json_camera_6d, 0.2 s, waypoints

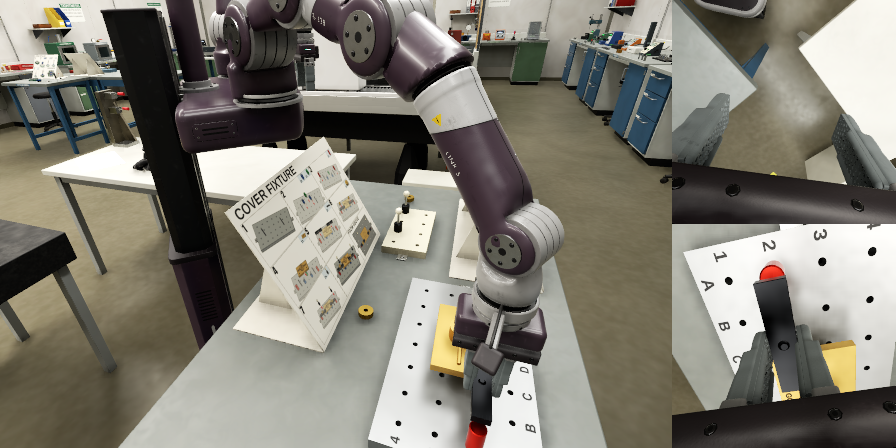R 197 209 487, 3 87 50, -94 -15 31, 24. L -100 -461 1198, 3 87 49, -35 -45 82, 94. Base. Camera 521, -4 -87 -49
{"right": {"position": [0.197, 0.209, 0.487], "rotation": [-0.340, 0.478, -0.810, -0.940, -0.146, 0.309], "gripper": 0.024}, "left": {"position": [-0.100, -0.461, 1.198], "rotation": [-0.936, 0.195, -0.292, -0.350, -0.451, 0.821], "gripper": 0.094}, "base": [0.000, 0.000, 0.000]}

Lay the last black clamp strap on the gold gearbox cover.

{"right": {"position": [0.197, 0.213, 0.489], "rotation": [-0.341, 0.478, -0.810, -0.940, -0.143, 0.311], "gripper": 0.000}, "left": {"position": [-0.099, -0.461, 1.198], "rotation": [-0.939, 0.201, -0.280, -0.343, -0.453, 0.823], "gripper": 0.094}, "base": [0.000, 0.000, 0.001]}
